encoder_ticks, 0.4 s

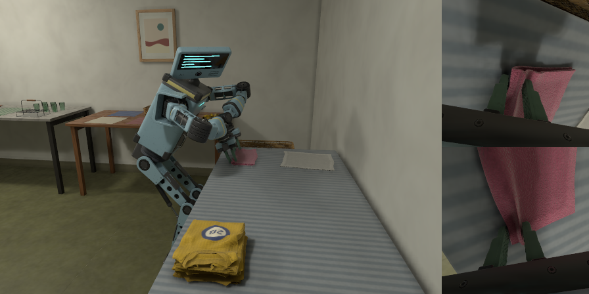R joints 108 56 -101 142 47 -83 1, 391 -208 804, 38 0 -93, 93 1 38, 22. L joints 130 10 -118 126 -119 74 33, 390 26 802, 37 0 -93, 93 0 37, 22. Torso joints 365. Base. Camera 603 -1878 1388, -16 94 -29, 99 16 -1
3276,2682,897,3667,2579,1104,2061,22,3523,2163,704,3480,700,2891,2425,22,365,0,0,2048

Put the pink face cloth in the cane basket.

3285,2681,908,3661,2638,1103,2047,30,3523,2174,719,3476,744,2877,2396,30,365,0,0,2048
